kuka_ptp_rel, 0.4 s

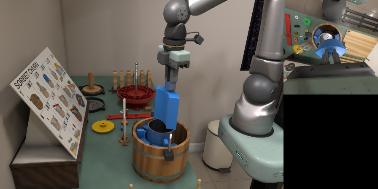R joints -27 -4 -19 119 -1 64 -11, 392 39 342, 0 0 -100, -33 94 0, 14. Torso joints 534. Base. Camera 595 734 632, -14 -90 -41, -99 14 3

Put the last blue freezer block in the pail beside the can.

PTP_REL {A1 -0.10, A2 -8.48, A3 -1.30, A4 9.71, A5 -2.88, A6 -1.60, A7 17.95}
GRIP(0.0)
